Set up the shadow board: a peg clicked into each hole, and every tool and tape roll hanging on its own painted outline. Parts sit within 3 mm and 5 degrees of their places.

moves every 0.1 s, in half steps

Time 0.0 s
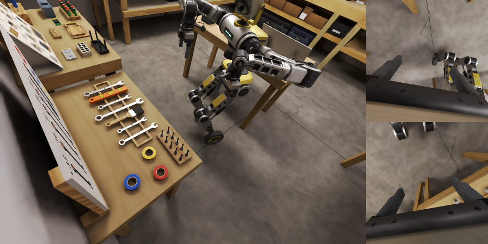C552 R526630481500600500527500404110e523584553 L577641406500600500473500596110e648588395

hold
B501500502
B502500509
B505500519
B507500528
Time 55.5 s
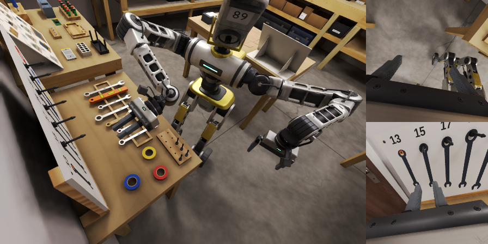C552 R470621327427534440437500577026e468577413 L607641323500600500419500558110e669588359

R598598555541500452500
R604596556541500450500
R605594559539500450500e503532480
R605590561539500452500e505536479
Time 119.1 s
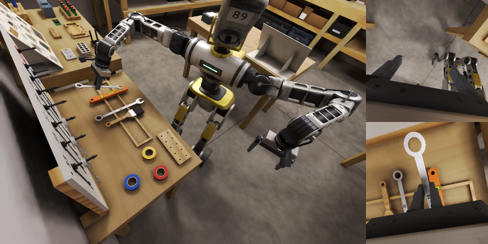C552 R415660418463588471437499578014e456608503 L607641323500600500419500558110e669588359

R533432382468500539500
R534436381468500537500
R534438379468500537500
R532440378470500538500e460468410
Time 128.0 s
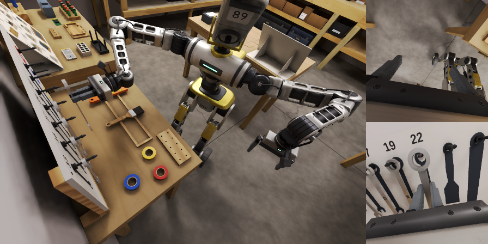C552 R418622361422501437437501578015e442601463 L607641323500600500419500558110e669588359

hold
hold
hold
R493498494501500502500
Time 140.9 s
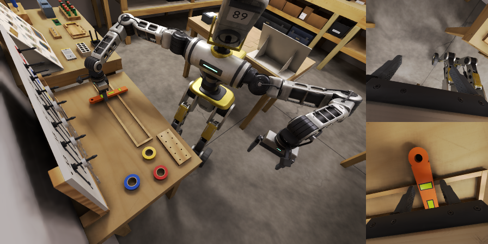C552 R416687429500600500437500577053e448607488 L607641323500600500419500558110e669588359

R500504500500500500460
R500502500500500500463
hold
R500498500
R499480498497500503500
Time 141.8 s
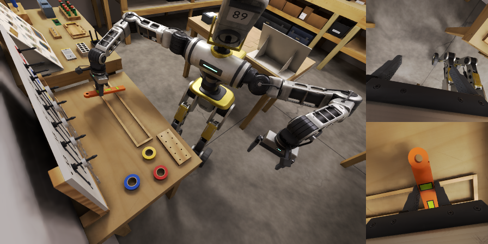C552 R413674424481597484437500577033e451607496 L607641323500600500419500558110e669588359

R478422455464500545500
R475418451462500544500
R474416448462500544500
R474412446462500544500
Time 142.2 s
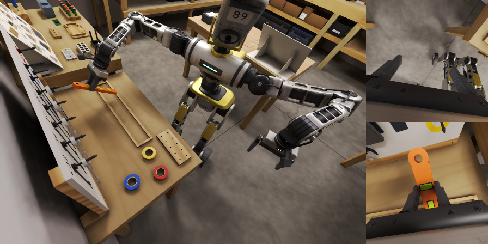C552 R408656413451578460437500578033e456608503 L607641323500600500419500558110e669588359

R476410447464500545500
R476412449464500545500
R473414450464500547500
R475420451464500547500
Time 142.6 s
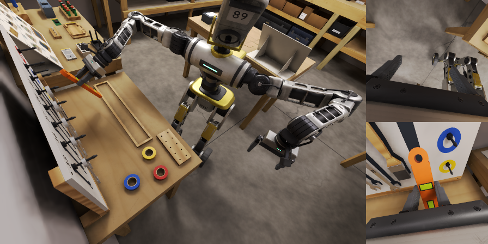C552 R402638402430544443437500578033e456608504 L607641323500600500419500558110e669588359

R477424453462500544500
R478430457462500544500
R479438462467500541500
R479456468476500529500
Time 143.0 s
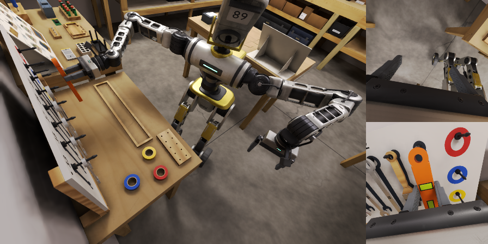C552 R398624393423506437437500577033e453607499 L607641323500600500419500558110e669588359

R480474474486500517500
R487488486
hold
hold
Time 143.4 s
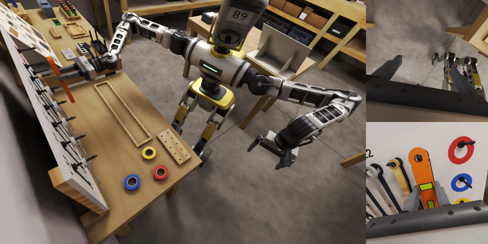C552 R396622390423500437437500577033e451607495 L607641323500600500419500558110e669588359

hold
R493498494498500500500
R486498488496500499500
R474500479
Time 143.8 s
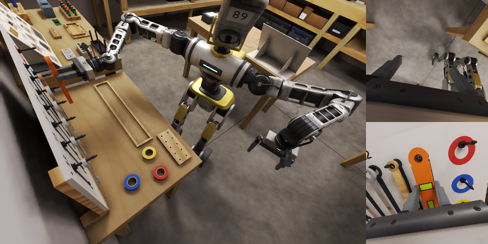C552 R393622389423500437437502577033e450607493 L607641323500600500419500558110e669588359

R465502473
R465502473
R473504477
R483502486
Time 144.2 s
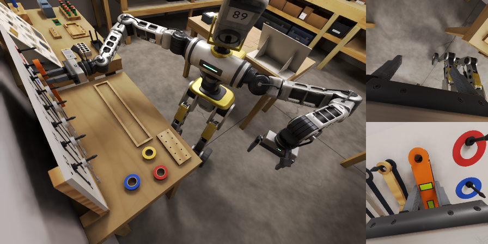C552 R387622383423500437437502577033e447606487 L607641323500600500419500558110e669588359

R490502491
hold
hold
R500500500500500498500
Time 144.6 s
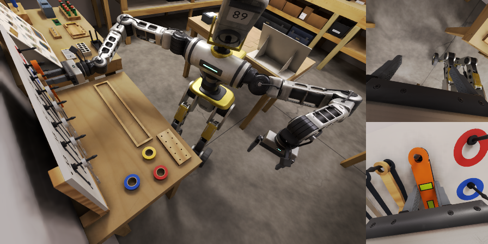C552 R386623383423500437437502577033e447606485 L607641323500600500419500558110e669588359

hold
hold
R500500502500500500518
hold
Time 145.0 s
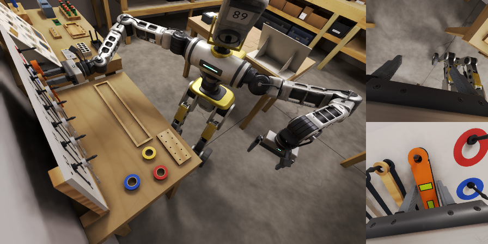C552 R386623383423500437437502577051e447606486 L607641323500600500419500558110e669588359

hold
hold
R503500503
R522500518
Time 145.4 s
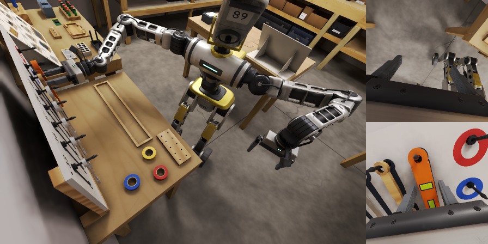C552 R387623383423500437437502577051e447606486 L607641323500600500419500558110e669588359

R544502529
R564512526505500495500
R579524507511500488539
R592542477518500478500
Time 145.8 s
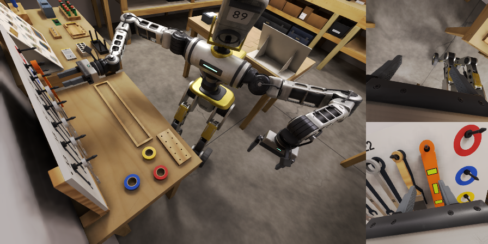C552 R401626387423508437437502578066e449607492 L607641323500600500419500558110e669588359

R603558451526500469500
R606564436529500466500e469482416 Le500500500
R606562431527500467500
R604558429524500469500
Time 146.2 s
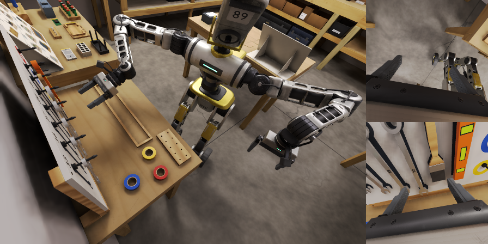C552 R424639374428538442437502578090e444604477 L607641323500600500419500558110e669588359

R605558427524498471500
R603554426523498473500e496490373
R603552426523500473500e510490367
R603552426523500473500e522494369
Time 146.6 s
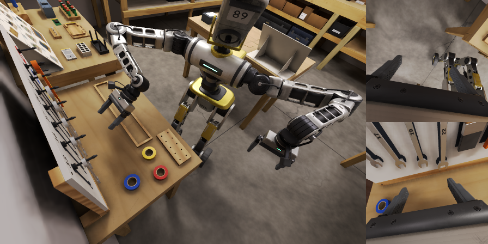C552 R446651358439561450437501578090e443602449 L607641323500600500419500558110e669588359

R605550427521500474500
R605548425521500474500
R606552427521500472500
R606550427521498472500
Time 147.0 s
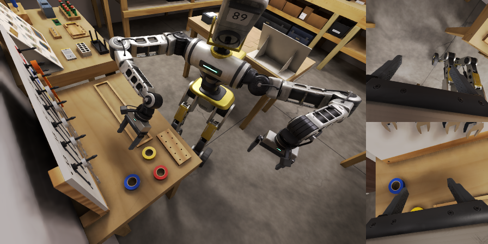C552 R469662342452579462438501578090e452605424 L607641323500600500419500558110e669589359

R608550430523498473500
R609550432524498471500
R611550435525500467500
R610552438527500465500
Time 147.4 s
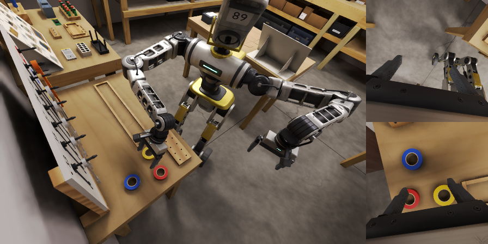C552 R492673328472594478438500578090e468612404 L607641323500600500419500558110e669589359

R602554445527498467500
R576548461518498476500
R545540476510500486500
R517522488503500495500
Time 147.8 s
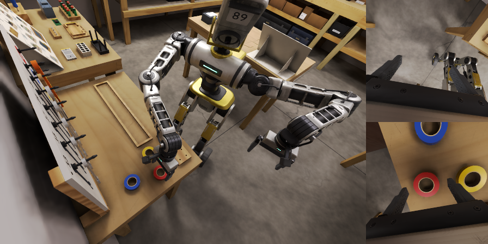C552 R507682321488599491437500578090e487619393 L607641323500600500419500558110e669589359

R505508495500500498500
hold
hold
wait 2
R496498499
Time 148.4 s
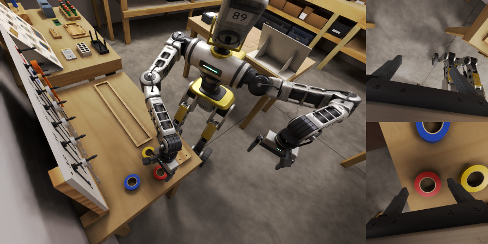C552 R507682320488599490437500578090e488620393 L607641323500600500419500558110e669589359

hold
hold
hold
R500504500503500495500
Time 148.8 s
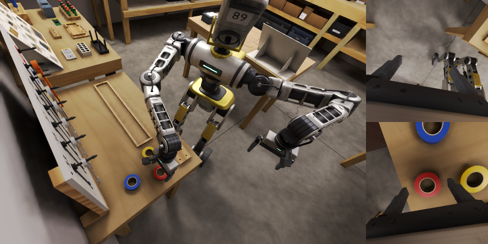C552 R506682320488599491437500578090e488619393 L607641323500600500419500558110e669589359

R500508500509500490500
R502518500512500484500
R504526501514500483500
R503530503509500488500
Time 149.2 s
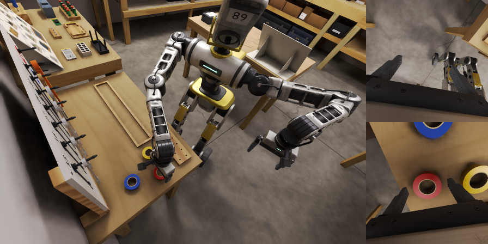C552 R507687320499600500437500578090e493622391 L607641323500600500419500558110e669589359

R502526500
R500520500
R500510500500500502469
R500504500
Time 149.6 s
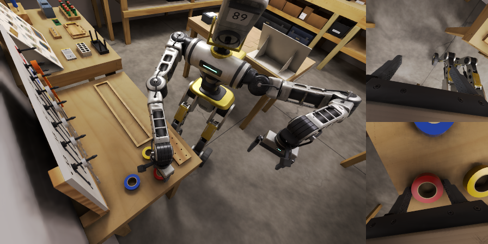C552 R507690320500600500437500578065e495624391 L607641323500600500419500558110e669589359

hold
hold
R498498500
R498480501e489484501
R491458504498500501500
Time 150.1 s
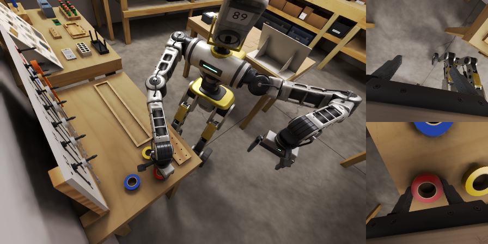C552 R507687321499600499437500578065e494623391 L607641323499600500419500558110e669589359

R471446518494500509500
R449444533488500516500
R432442543485500521500
R415440551479500526500
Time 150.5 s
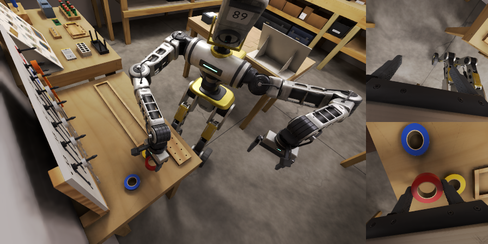C552 R495675328487599489437500578065e477616398 L607641323499600500419500558110e669588359

R403440560476500529500e399454576
R399440568476500529500
R400442570479500528500
R402446573481500526500
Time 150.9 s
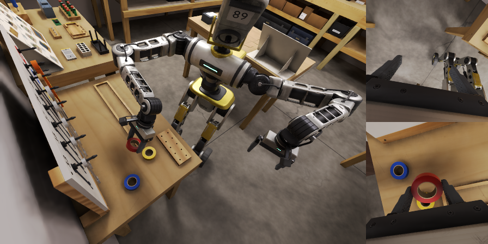C552 R473662342466590472437501578065e456608416 L607641323499600500419500558110e669588359

R401446575481498526500
R401446575481498526500
R401446575482500524500
R403448577482502524500
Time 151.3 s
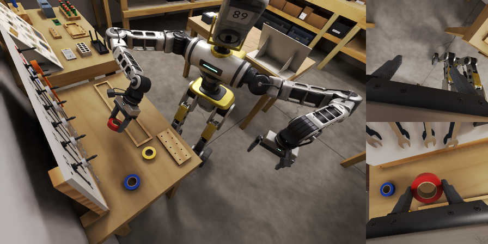C552 R452651358451577460437500578065e445603440 L607641323499600500419500558110e669588359

R404446579482500524500e479490627
R404446579482500524500e491494630
R403446577480500524500e503502629
R404448579480500524500 Le500506500
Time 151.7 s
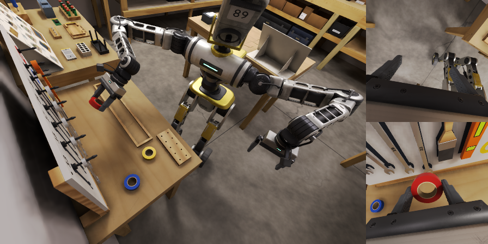C552 R431639375439561449437500577065e443602468 L607641323500600500419500558110e669587359

R404444579480500524500
R404442579479502526500
R404438579479502526500
R406442580479500528500
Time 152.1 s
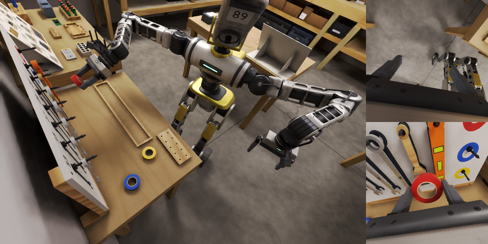C552 R411627392429540442437500578065e450606494 L607641323499600500419500558110e669588359

R405438577478500530500
R405436576476502531500
R407434570474502531500e538514548 Le500500500
R411440560474500529500e526516529
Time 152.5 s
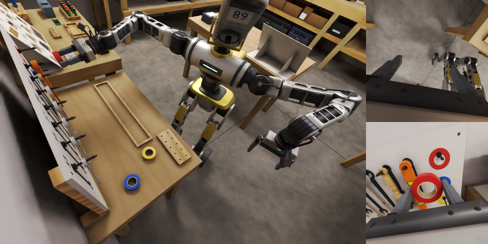C552 R390613408423512438437500578065e459608508 L607641323499600500419500558110e669588359

R421450544480500524500e510510511
R442472519490500516500e494500492
R464486497496500507500e489500485
hold
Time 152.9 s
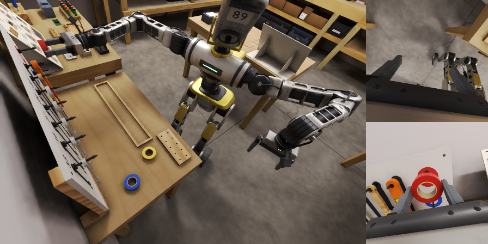C552 R379608411422500437437500578065e459609508 L607641323500600500419500558110e669588359

R497498497
hold
R500500500
R496500499
R491498494
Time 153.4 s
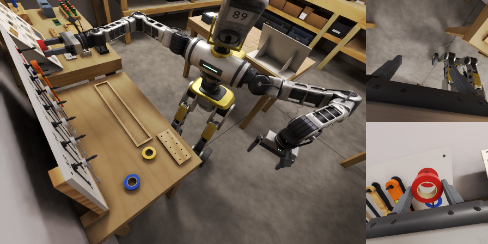C552 R379608411422500437437500578065e459609507 L607641323500600500419500558110e669588359

R481498485
R467500473
R462504470
R465508473
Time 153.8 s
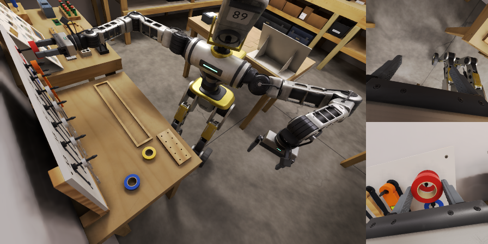C552 R373608406422500437437500578065e455607501 L607641323500600500419500558110e669588359

R476510480
R485510486
R491508494
hold
